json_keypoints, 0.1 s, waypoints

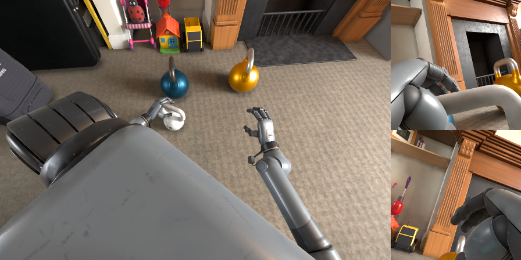R 520 82 323, 38 74 -55, 58 27 77, 61, tips 17 8 123, 27 85 125, 6 86 124, -16 86 121. L 412 478 174, 77 -29 -57, -63 -30 -71, 54, tips 16 -10 123, 27 -82 124, 6 -78 124, -16 -80 122. Camera 99 40 902, 36 29 -89, 63 -77 0
{"right": {"points": [474.2, -6.8, 389.1, 496.8, 70.7, 291.4, 543.9, 92.9, 353.7], "thumb": [17.0, 8.0, 123.3], "index": [27.1, 85.5, 124.7], "middle": [5.6, 85.8, 124.2], "ring": [-16.1, 86.0, 120.8]}, "left": {"points": [319.4, 513.0, 241.9, 388.7, 466.8, 148.0, 435.4, 489.2, 200.3], "thumb": [16.0, -10.0, 123.4], "index": [26.8, -82.4, 123.5], "middle": [5.6, -78.0, 124.5], "ring": [-15.5, -79.8, 121.5]}}

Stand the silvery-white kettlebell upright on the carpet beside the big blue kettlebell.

{"right": {"points": [473.8, -5.6, 387.1, 495.4, 72.1, 289.3, 542.9, 94.6, 351.8], "thumb": [17.1, 7.6, 123.3], "index": [27.5, 85.7, 124.7], "middle": [5.6, 86.6, 124.3], "ring": [-16.6, 86.1, 120.8]}, "left": {"points": [318.1, 513.2, 239.2, 384.0, 465.5, 141.5, 437.3, 491.0, 201.1], "thumb": [17.0, -7.1, 123.4], "index": [27.6, -87.1, 123.9], "middle": [5.6, -86.3, 124.3], "ring": [-16.5, -85.8, 120.5]}}
